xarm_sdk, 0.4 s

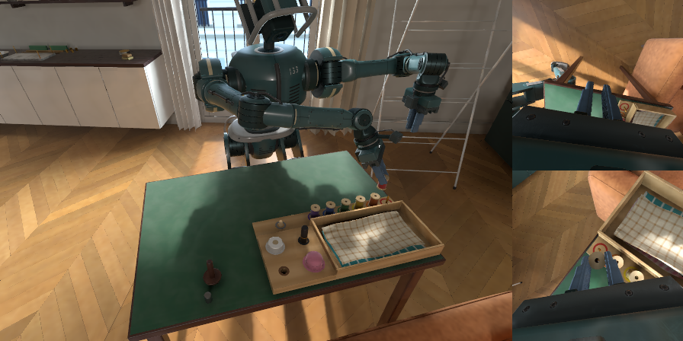R 453 252 104, 34 40 -85, 76 -65 0, 25. L 320 424 184, 1 1 -100, 100 1 1, 16. Base. Camera 1037 -274 666, -78 16 -61, 23 97 -3
right.set_servo_cartesian([452.8, 252.1, 104.3, -179.8, -31.7, 49.3])
right.set_gripper_position(190)
left.set_servo_cartesian([319.6, 423.9, 184.5, 179.4, -0.4, 90.4])
left.set_gripper_position(123)
base.move(0.0, 0.0, 0.0)

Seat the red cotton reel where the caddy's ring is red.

right.set_servo_cartesian([465.3, 264.8, 98.2, -179.8, -31.7, 49.3])
right.set_gripper_position(169)
base.move(0.1, -0.1, 0.0)
